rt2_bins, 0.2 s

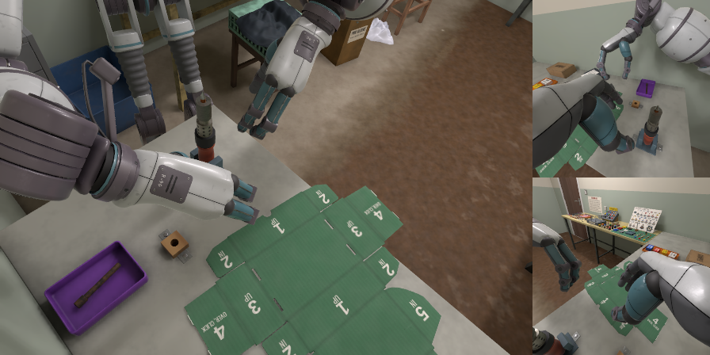R 750 -135 1038, -27 40 -88, 78 63 5, 50, tips 21 23 153, 30 93 155, 6 93 155. L 613 -2 1044, -24 -36 -90, -82 57 -1, 83, tips 21 -7 153, 30 -111 154, 6 -109 154. Base. Camera 999 -250 1491, -44 35 -83, 49 86 11

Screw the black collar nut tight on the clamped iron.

0 128 128 128 128 128 128 147 128 128 128 128 128 128 128 128 128 139 144 142 127 129 129 71 128 128 128 128 128 128 128 128 128 128 128 128
